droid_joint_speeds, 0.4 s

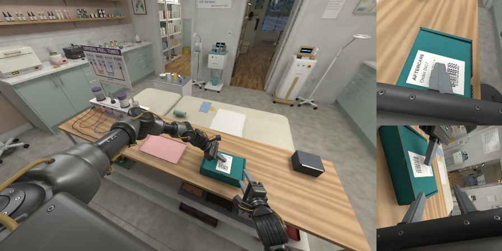R joints 42 30 -106 120 69 -47 -63, 502 -76 166, 88 37 -30, 31 1 95, 56. L joints 74 21 -112 68 -14 24 61, 614 27 99, 8 -78 -61, -100 -7 -4, 0. Torso joints 880. Base. Camera 127 34 734, 70 30 -65, 40 -92 0

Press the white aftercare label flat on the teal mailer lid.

[-0.11, 0.27, 0.20, 0.39, -0.04, -0.03, -0.22, 0.36, -0.02, 0.00, 0.00, -0.02, 0.01, 0.01, -0.01, 1.00, -0.002, 0.000, 0.000, 0.000]
